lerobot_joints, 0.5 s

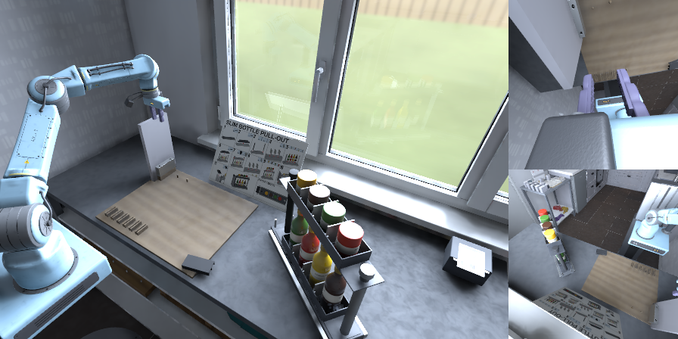R joints -44 56 -74 69 17 109 -54, 646 134 342, -1 -2 -100, 0 -100 2, 31. Torso joints 587. Base. Camera -76 -800 886, 69 43 -58, 54 -84 1
{"j1.pos": -44.5, "j2.pos": 56.4, "j3.pos": -74.1, "j4.pos": 68.6, "j5.pos": 17.0, "j6.pos": 108.7, "j7.pos": -53.9, "grip.pos": 44, "t1.pos": 587.0, "forward.pos": 0.0, "left.pos": 0.0, "turn_left.pos": 0.0}

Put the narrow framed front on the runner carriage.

{"j1.pos": -41.8, "j2.pos": 62.3, "j3.pos": -72.0, "j4.pos": 51.2, "j5.pos": 17.6, "j6.pos": 116.3, "j7.pos": -45.2, "grip.pos": 44, "t1.pos": 587.1, "forward.pos": 0.0, "left.pos": -0.2, "turn_left.pos": 0.0}
